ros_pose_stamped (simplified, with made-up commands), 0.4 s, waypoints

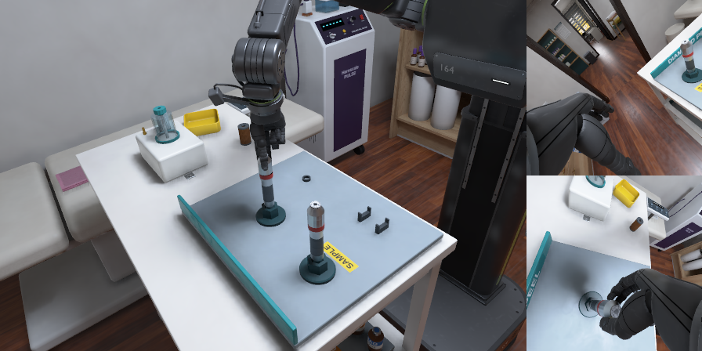R 590 -122 151, 23 35 -91, -49 -77 -42, 24, tips 13 21 104, 20 58 105, 4 59 105, -9 36 47, -18 35 43. L 482 303 244, 0 0 -100, -100 0 0, 81, tips 13 10 103, 18 -89 104, 3 -89 105, -11 -90 102, -24 -88 86. Base. Camera 898 385 540, -42 -70 -58, -82 57 -10
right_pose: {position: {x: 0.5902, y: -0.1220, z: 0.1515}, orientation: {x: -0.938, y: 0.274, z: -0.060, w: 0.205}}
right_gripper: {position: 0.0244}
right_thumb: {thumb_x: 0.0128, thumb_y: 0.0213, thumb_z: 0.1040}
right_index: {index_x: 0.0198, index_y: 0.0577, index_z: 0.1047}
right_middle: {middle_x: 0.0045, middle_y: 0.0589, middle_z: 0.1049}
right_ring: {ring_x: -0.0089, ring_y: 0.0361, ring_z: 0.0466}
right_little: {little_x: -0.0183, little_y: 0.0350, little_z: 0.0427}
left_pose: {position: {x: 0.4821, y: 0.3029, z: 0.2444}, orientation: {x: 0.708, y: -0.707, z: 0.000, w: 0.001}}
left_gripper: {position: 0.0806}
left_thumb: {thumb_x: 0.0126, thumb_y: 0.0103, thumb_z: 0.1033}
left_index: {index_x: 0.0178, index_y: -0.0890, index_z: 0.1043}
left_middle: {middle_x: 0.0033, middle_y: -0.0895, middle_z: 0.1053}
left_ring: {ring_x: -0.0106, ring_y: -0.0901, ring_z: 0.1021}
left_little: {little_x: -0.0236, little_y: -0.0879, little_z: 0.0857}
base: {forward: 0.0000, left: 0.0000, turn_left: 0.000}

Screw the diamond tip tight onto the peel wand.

right_pose: {position: {x: 0.5922, y: -0.1219, z: 0.1522}, orientation: {x: -0.972, y: -0.090, z: 0.020, w: 0.215}}
right_gripper: {position: 0.0297}
right_thumb: {thumb_x: 0.0125, thumb_y: 0.0192, thumb_z: 0.1042}
right_index: {index_x: 0.0199, index_y: 0.0600, index_z: 0.1048}
right_middle: {middle_x: 0.0045, middle_y: 0.0615, middle_z: 0.1050}
right_ring: {ring_x: -0.0086, ring_y: 0.0360, ring_z: 0.0466}
right_little: {little_x: -0.0176, little_y: 0.0342, little_z: 0.0436}
left_pose: {position: {x: 0.4820, y: 0.3028, z: 0.2444}, orientation: {x: 0.708, y: -0.707, z: 0.000, w: 0.001}}
base: {forward: 0.0000, left: -0.0002, turn_left: 0.000}
